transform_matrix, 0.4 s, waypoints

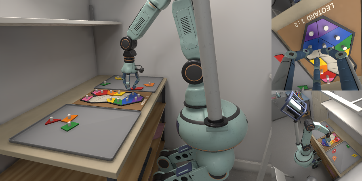R 322 -53 74, 2 -1 -100, 81 58 1, 27, tips 0 -22 146, 19 11 146, -18 11 147. Base. Camera -13 917 404, 28 -90 -33, -96 -28 -4
matrix: -0.583 0.812 0.024 0.322 0.812 0.583 -0.009 -0.053 -0.021 0.014 -1.000 0.074; gripper: 0.027; thumb: 0.000 -0.022 0.146; index: 0.019 0.011 0.146; middle: -0.018 0.011 0.147
base: 0.000 0.000 0.000

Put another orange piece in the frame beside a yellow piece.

matrix: -0.165 0.986 0.020 0.301 0.986 0.165 -0.007 -0.153 -0.010 0.018 -1.000 0.079; gripper: 0.028
base: 0.000 0.000 -0.001
